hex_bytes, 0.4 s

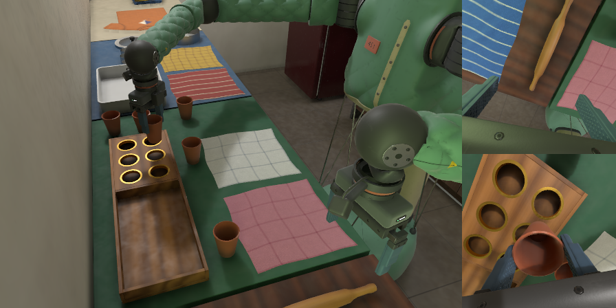R -235 576 902, 1 100 0, 46 0 89, 60. L 210 474 384, 0 100 0, -45 0 90, 110. Base. Camera 709, 0 61 79, 100 0 0

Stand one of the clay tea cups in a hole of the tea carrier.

98344C8698008008008A4800800800800800800000800800800
